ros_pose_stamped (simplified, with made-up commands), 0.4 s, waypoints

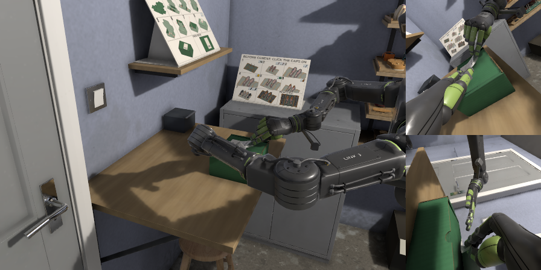R 516 40 1028, 78 20 -59, 17 84 51, 0, tips 14 41 123, 24 49 125, 7 51 125, -10 41 60, -22 40 54. L 561 215 986, 3 -22 -97, -16 96 -22, 29, tips 56 -104 74, 27 -144 96, 4 -154 102, -18 -145 98, -40 -123 85. Base. Camera 164 1045 1515, 45 -79 -41, -87 -50 1
right_pose: {position: {x: 0.5162, y: 0.0404, z: 1.0275}, orientation: {x: 0.193, y: 0.870, z: 0.206, w: 0.406}}
right_gripper: {position: 0.0000}
right_thumb: {thumb_x: 0.0141, thumb_y: 0.0411, thumb_z: 0.1232}
right_index: {index_x: 0.0236, index_y: 0.0494, index_z: 0.1255}
right_middle: {middle_x: 0.0065, middle_y: 0.0506, middle_z: 0.1246}
right_ring: {ring_x: -0.0098, ring_y: 0.0413, ring_z: 0.0598}
right_little: {little_x: -0.0217, little_y: 0.0403, little_z: 0.0543}
left_pose: {position: {x: 0.5606, y: 0.2150, z: 0.9857}, orientation: {x: -0.083, y: 0.990, z: -0.112, w: 0.004}}
left_gripper: {position: 0.0294}
left_thumb: {thumb_x: 0.0556, thumb_y: -0.1042, thumb_z: 0.0739}
left_index: {index_x: 0.0268, index_y: -0.1436, index_z: 0.0963}
left_middle: {middle_x: 0.0044, middle_y: -0.1535, middle_z: 0.1017}
left_ring: {ring_x: -0.0178, ring_y: -0.1448, ring_z: 0.0977}
left_little: {little_x: -0.0396, little_y: -0.1228, little_z: 0.0850}
base: {forward: 0.0000, left: 0.0000, turn_left: 0.000}

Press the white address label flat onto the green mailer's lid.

right_pose: {position: {x: 0.5154, y: 0.0410, z: 1.0279}, orientation: {x: 0.192, y: 0.870, z: 0.206, w: 0.406}}
right_gripper: {position: 0.0004}
right_thumb: {thumb_x: 0.0149, thumb_y: 0.0416, thumb_z: 0.1237}
right_index: {index_x: 0.0229, index_y: 0.0480, index_z: 0.1250}
right_middle: {middle_x: 0.0064, middle_y: 0.0492, middle_z: 0.1238}
right_ring: {ring_x: -0.0099, ring_y: 0.0415, ring_z: 0.0590}
right_little: {little_x: -0.0214, little_y: 0.0405, little_z: 0.0540}
left_pose: {position: {x: 0.5747, y: 0.1374, z: 0.9679}, orientation: {x: -0.065, y: 0.992, z: -0.111, w: 0.007}}
left_gripper: {position: 0.0290}
left_thumb: {thumb_x: 0.0558, thumb_y: -0.1046, thumb_z: 0.0741}
left_middle: {middle_x: 0.0046, middle_y: -0.1530, middle_z: 0.1018}
left_ring: {ring_x: -0.0179, ring_y: -0.1443, ring_z: 0.0971}
left_little: {little_x: -0.0388, little_y: -0.1224, little_z: 0.0851}
